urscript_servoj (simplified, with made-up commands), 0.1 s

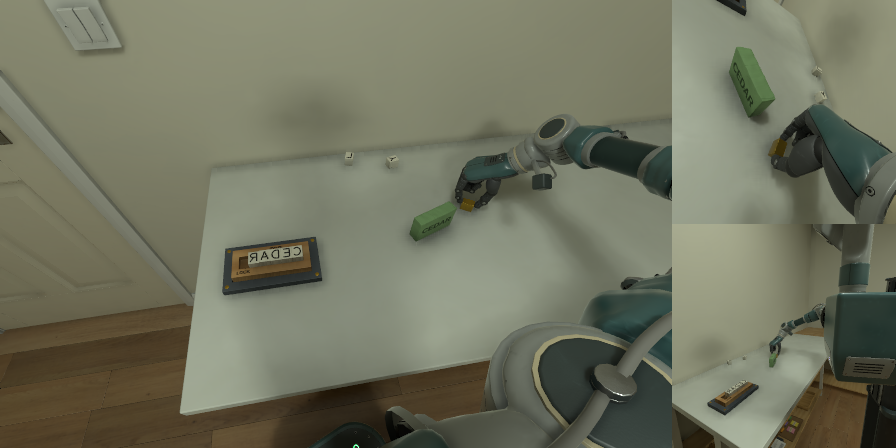R joints 71 93 -97 73 139 -52 -80, 399 -567 28, -1 -1 -100, 80 59 -2, 14, tips 15 26 125, 15 66 126, 6 43 74, -10 40 66, -21 39 59. Torso joints 662. Base. Head -29 52. Camera 117 -43 576, 54 -30 -79, -49 -87 0
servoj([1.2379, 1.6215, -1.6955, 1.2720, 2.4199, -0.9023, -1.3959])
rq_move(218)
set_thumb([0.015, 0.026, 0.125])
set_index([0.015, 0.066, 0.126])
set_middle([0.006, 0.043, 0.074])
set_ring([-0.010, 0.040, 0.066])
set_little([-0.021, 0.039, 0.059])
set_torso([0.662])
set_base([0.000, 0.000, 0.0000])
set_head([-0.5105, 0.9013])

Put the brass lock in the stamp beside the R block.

rq_move(255)
set_thumb([0.016, 0.036, 0.123])
set_index([0.016, 0.056, 0.123])
set_middle([0.006, 0.043, 0.072])
set_ring([-0.010, 0.040, 0.064])
set_little([-0.021, 0.039, 0.057])
set_base([0.000, 0.000, -0.0001])
